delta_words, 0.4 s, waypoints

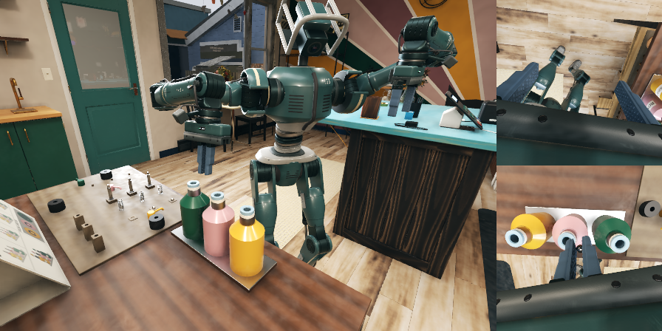R -108 251 577, -8 98 -18, -90 0 43, 10. L 452 113 725, 0 100 0, -73 0 -68, 110. Base. Camera 1307, 1 38 92, 100 -2 0

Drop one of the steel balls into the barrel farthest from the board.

R right 100 down 20 near 40 ccw 12 close 10 L down 1 tipaway 0 B499500500
